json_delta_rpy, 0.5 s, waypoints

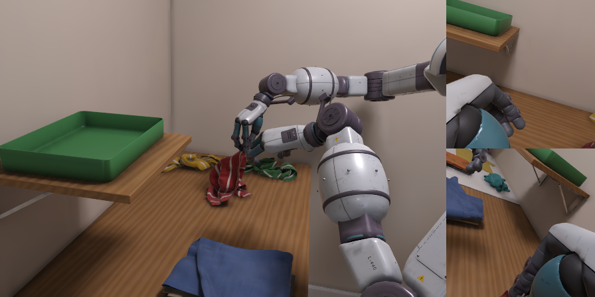R 671 -314 217, 8 11 -99, 57 81 14, 0, tips 20 44 154, 29 61 154, 6 61 154. L 565 -81 284, 29 -65 -70, -91 -41 0, 59, tips 21 -18 153, 30 -98 155, 6 -97 155. Base. Camera 468 974 669, 20 -92 -33, -97 -23 4

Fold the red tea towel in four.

{"right": {"position": {"x": 21.1, "y": -6.7, "z": 87.0}, "rotation": {"roll": 3.0, "pitch": -2.2, "yaw": -6.8}, "thumb": {"thumb_x": 3.2, "thumb_y": 17.8, "thumb_z": -5.5}, "index": {"index_x": -0.4, "index_y": -10.3, "index_z": -3.9}, "middle": {"middle_x": 0.2, "middle_y": -2.9, "middle_z": -1.4}}, "left": {"position": {"x": 0.3, "y": 0.0, "z": 0.1}, "thumb": {"thumb_x": -0.1, "thumb_y": -0.3, "thumb_z": 0.0}, "index": {"index_x": 0.1, "index_y": 0.1, "index_z": 0.1}, "middle": {"middle_x": 0.1, "middle_y": 0.6, "middle_z": 0.2}}}
